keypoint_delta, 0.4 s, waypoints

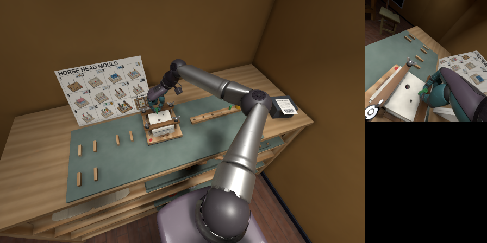R -131 625 575, -5 100 -3, -95 -5 -29, 0, tips 15 36 124, 16 59 126, 6 44 67, -10 41 59, -21 41 54. Base. Camera 751, 0 78 62, 100 0 0

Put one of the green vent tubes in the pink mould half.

R500512500499501500499501500t500508498i501492498m500500500r500500500l500500500 B500500500
